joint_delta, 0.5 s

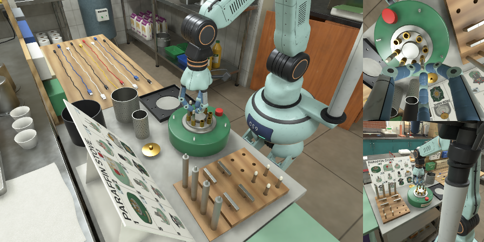R joints 2 4 108 0 59 -30, 403 -14 163, -1 0 -100, 88 47 -1, 12, tips 0 -15 145, 12 7 145, -11 7 145. Torso joints 216. Base. Camera 789 478 627, -43 -64 -64, -83 56 0

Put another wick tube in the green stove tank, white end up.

R327484495471525486509t500497502i505502502m495502502 B500500500
